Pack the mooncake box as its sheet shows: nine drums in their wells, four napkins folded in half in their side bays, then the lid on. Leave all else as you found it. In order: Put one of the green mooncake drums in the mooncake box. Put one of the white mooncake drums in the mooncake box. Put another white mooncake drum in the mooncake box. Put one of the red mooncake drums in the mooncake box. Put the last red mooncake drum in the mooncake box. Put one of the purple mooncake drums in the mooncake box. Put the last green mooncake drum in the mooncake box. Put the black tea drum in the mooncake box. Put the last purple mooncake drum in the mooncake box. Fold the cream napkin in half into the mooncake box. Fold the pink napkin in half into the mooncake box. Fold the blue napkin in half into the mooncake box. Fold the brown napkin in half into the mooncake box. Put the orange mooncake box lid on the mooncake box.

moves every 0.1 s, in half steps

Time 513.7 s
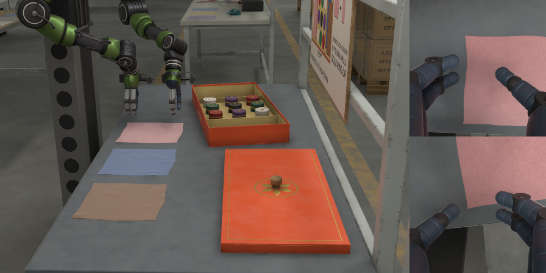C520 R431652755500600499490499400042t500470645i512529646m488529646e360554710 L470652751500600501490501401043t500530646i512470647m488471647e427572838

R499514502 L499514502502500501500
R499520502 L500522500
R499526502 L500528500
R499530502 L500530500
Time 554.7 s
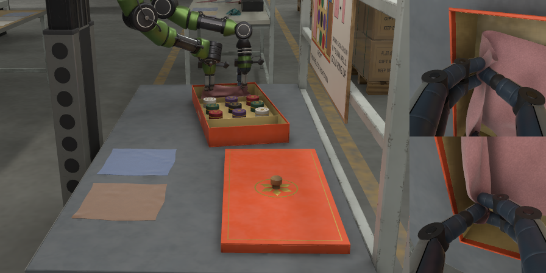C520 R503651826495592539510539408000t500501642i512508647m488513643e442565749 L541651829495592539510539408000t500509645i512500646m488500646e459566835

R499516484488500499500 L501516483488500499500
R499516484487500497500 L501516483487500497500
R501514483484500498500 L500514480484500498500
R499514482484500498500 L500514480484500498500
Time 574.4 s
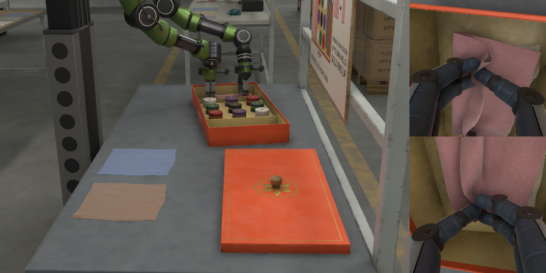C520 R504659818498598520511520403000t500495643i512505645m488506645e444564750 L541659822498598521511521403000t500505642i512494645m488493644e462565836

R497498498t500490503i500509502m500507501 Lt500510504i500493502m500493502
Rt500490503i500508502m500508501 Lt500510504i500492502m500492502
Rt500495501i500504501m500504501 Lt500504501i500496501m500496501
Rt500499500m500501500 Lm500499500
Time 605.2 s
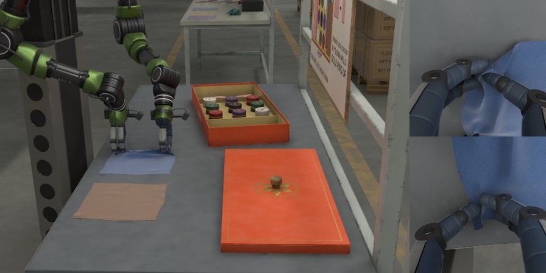C520 R428664683500600500491500400005t500495645i512509646m488525646e350569659 L465665679500600500491500400000t500514641i512503643m488498640e430580769

Rt500524485i500482491m500480494 Lt500485494
Rt500520487i500482492 L500500500m500504499
Rt500515490i500483492 Lt500484493m500505498
Rt500514491 Li500516492
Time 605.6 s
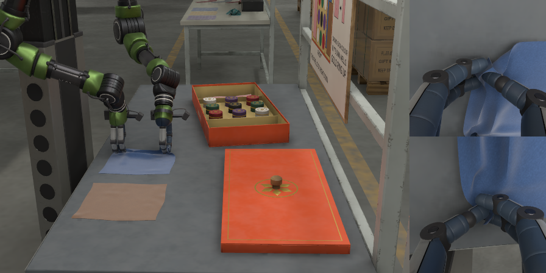C520 R428665683500600499491499400000t500505640i512506645m488515644e350569659 L465665679500600501491501400000t500513642i512503644m488499641e430580769

Lt500484493
hold
Lm500505498
Lt500483492
hold
Li500516491
hold
Lm500506498
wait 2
R499498502 L499498502
R499496502 L499496502
R499490502 L499490502
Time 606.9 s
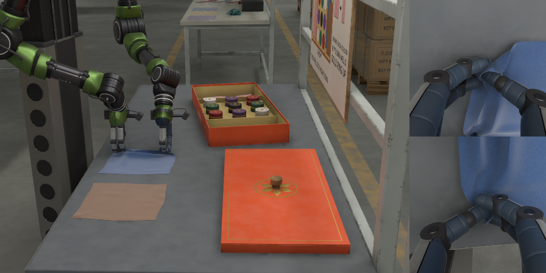C520 R428665683500600499491499400000t500505640i512506645m488515644e350569659 L465665679500600501491500400000t500513642i512503645m488499641e430580769

R499484502 L502484501
R500478503 L500478503
R500472503 L500474503
R503468502 L500468503
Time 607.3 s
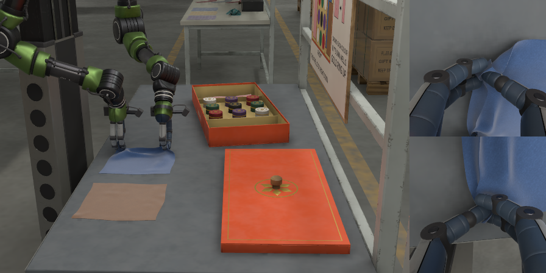C520 R428661683500600499491499400000t500505640i512505644m488515644e349568659 L465661679500600501491501400000t500513642i512503645m488499641e430580770

R503466502 L502464501
R503462502 L503462502
R502460504 L503460502
R502460504 L502462504
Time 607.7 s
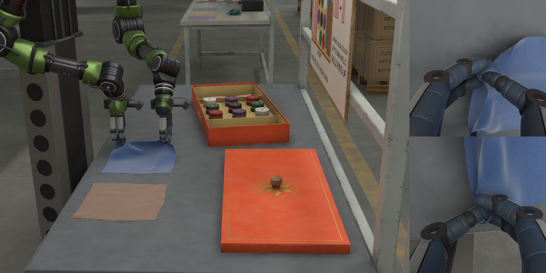C520 R428655683500600499491499400000t500505640i512505644m488515644e347567658 L466655680500600500491500400000t500513642i512503645m488499641e429580772

R502464504 L502464504
R503472502 L502470504
R502478501 L502478501
L502488501
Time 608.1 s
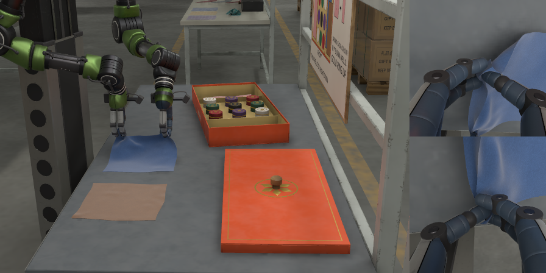C520 R429650683500600499491499400000t500505640i512505644m488515644e346566658 L466651680500600501491500400000t500513642i512503645m488499641e428580773

hold
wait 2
L499498502
hold
hold
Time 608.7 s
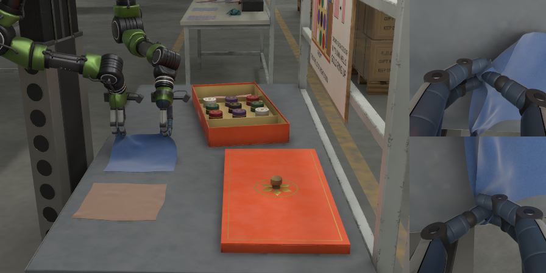C520 R429650683500600499491499400000t500505640i512505644m488515644e346566658 L466650680500600501491500400000t500513642i512503645m488499641e428580773

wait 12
R500494503 L500494503
R502486504500498500500 L502486504
R504472508 L504472508
R505458509 L507458510500498500500
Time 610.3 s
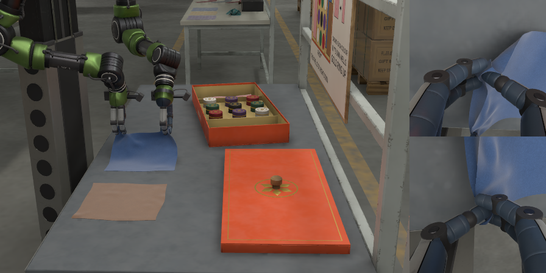C520 R429648684500600499491499400000t500506640i512505644m488515644e346566657 L466648681500600501491501400000t500513642i512503645m488499641e428580773

R510442513500498500500 L511440516
R513428515502496501500 L513426520500496500500
R517416521502494501500 L518416526500496500500
R522408524 L522408530500494500500
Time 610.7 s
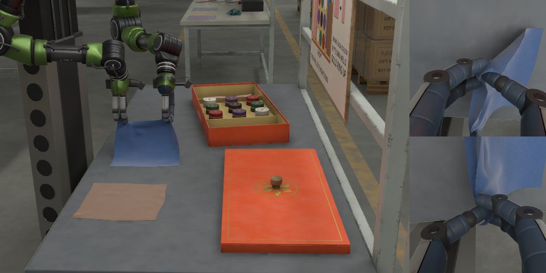C520 R431638686500600500493500400000t500506640i512505644m488515644e346566655 L468637683500600500493500400000t500513642i512503645m488499641e426580775

R526404528500494500500 L527404534500494500500
R532402530499494502500 L532402537500494500500
R538404532499492502500 L538404542501494498500
R543406533500492500500 L543406546501492498500
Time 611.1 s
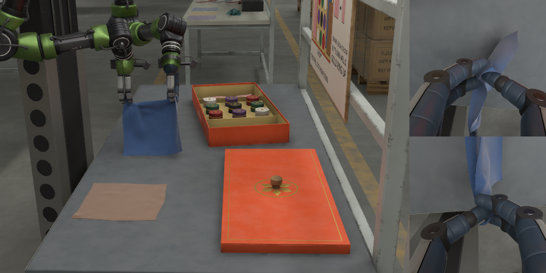C520 R436622690500600500497500400000t500506640i512505644m488515644e352569652 L473622689500600499496499400000t500513642i512503645m488499641e425579776

R548412537500492500500 L549412548503492500500
R552420537500492500500 L553418549502492501500
R559430538502492501500 L559430548502492501500
R563440539502492501500 L562440548500492500500
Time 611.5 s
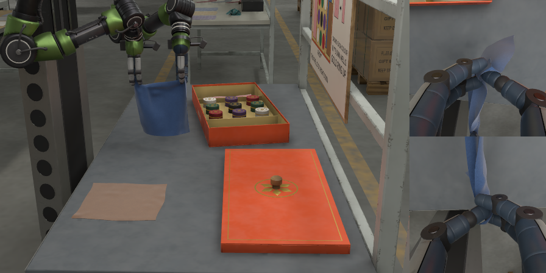C520 R444609696500600500501500400000t500506640i512505644m488515644e365575653 L482608696500600500501500400000t500513642i512503645m488499642e425580773

R569450538500492500500 L567450547501492498500
R572458538500492500500 L572458548501492498500
R576466536500492500500 L577466544
R579474535500494500500 L578474543502494501500
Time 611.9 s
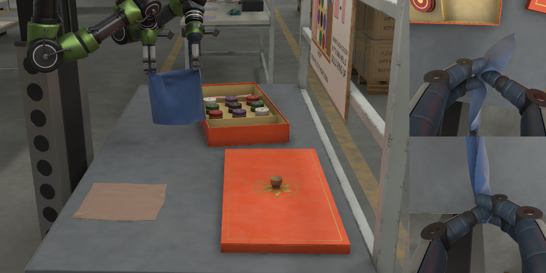C520 R456602702500600500505500400000t500506640i512505644m488515644e382579658 L493601704500600500505500400000t500513642i512503645m488499642e429580769

R583482533500494500500 L582482541502494501500
R586488533 L583488539500494500500
R587490532500496500500 L586492539501494498500
R587492532500496500500 L588492537
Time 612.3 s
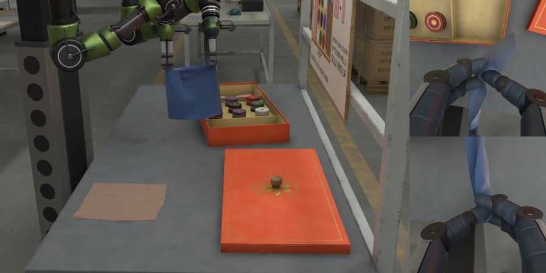C520 R470599707499600500508500400000t500506640i512505644m488515644e398580664 L507599710499600500508500400000t500513642i512503645m488499642e437580764

R587494532500496500500 L586494536501496498500
R585496530500496500500 L584494535
R584496529 L583496533t500483492
R582498531501498498500 L583498533501498498500
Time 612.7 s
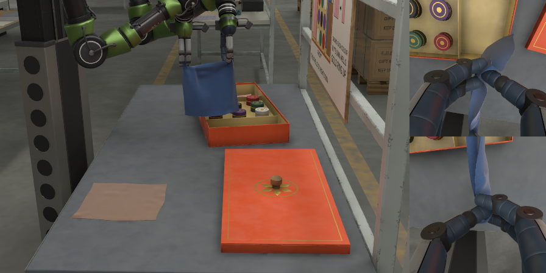C520 R484599712499600500510500401000t500506640i512505644m488515644e412578669 L521598716499600500510500400000t500513642i512503645m488499642e446579761

R581500529 L581500532
R578500530 L578500530
R576502529 L576502529
R572504528 L573502526
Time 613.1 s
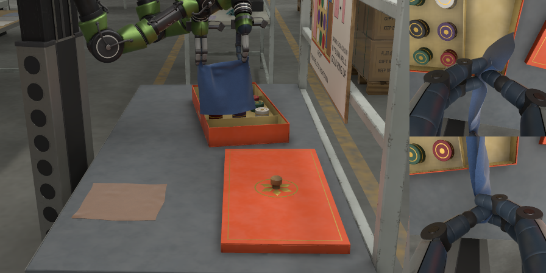C520 R497599717499600500511500401000t500506640i512505644m488515644e424575673 L534599721500600500510500401000t500513642i512503645m488499642e456576760

R567506524 L569506525
R561508522 L561508522
R554512519 L554512519
R546514515 L546514515
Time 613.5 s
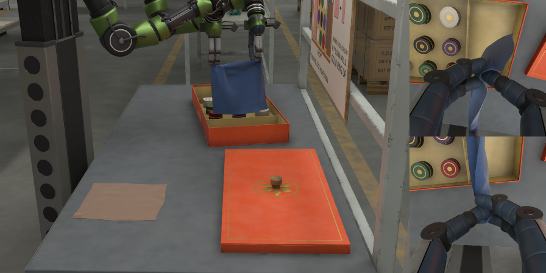C520 R508601721499600500511500401000t500506640i512505644m488515644e433571676 L545600725500600500510500401000t500513642i512503645m488499642e464574760

R536514512 L536514512
R528512509 L528512509
R518508506 L518508506
R512506504 L513504503
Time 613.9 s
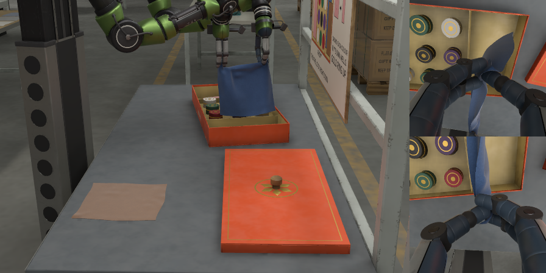C520 R514603723499600500511500401000t500506640i512505644m488515644e437569678 L551603727500600500510500401000t500513642i512503645m488499642e468572760

hold
hold
hold
hold
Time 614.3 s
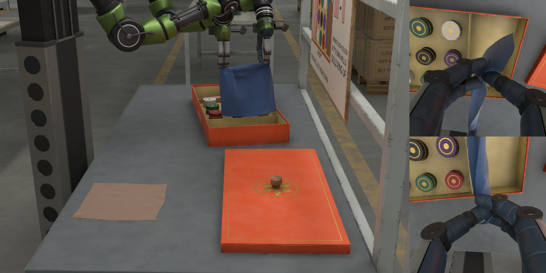C520 R515604724499600500511500401000t500506640i512505644m488515644e438568678 L552603727500600500510500401000t500513642i512503645m488499642e469572760

hold
hold
R495498496 L495498496
hold
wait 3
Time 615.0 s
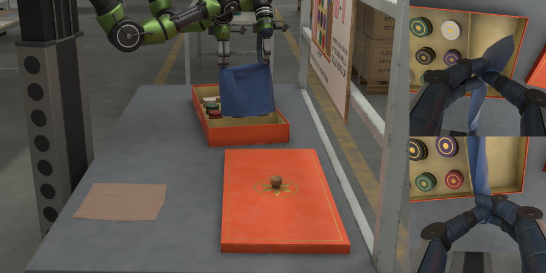C520 R515604723499600500511500401000t500506640i512505644m488515644e437569678 L552603726500600500510500401000t500513642i512503645m488499642e468572760

hold
hold
R498498496 L498500496502500501500
R499500492503498500500 L498500493504500501500
R499500484508498499500 L499502489509500502500
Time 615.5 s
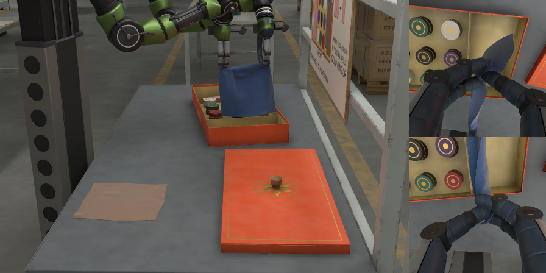C520 R515604723499600501511501401000t500506640i512505644m488515644e437569678 L552603726500600501510501401000t500513642i512503645m488499642e469572760

R499500479513500500500 L497504485513500500500
R498500473517500501500 L499508482516498499500
R499500472519500502500 L499508479517498501500
R499500469519500502500 L500508477519500502500
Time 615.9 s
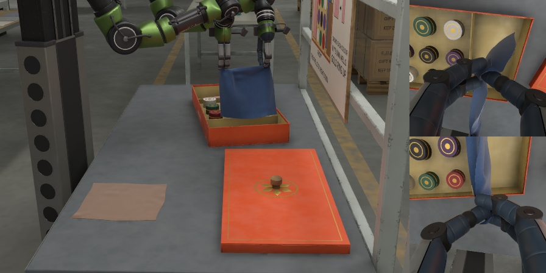C520 R515604719499600510511510401000t500506640i512505644m488515644e436570675 L552605723499600510511510401000t500513642i512503645m488499642e470571757

R500500470519500502500 L500508477519500502500
R502500468519500502500 L499510479519500502500
R502502468519500502500 L499510479519500502500
R500502470519500502500 L499508479519500502500
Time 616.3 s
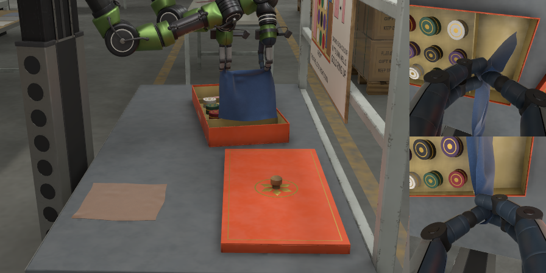C520 R516604714498598520511520403000t500506640i512505644m488515644e435571671 L553607720498598520511520403000t500513642i512503645m488499642e472570754

R499502469519500502500 L499508479520500500500
R499502469519500502500m500490496 L499510479520500500500
R499502469520500503500 L500510477519500502500
R500502470520500503500 L500510477519500502500
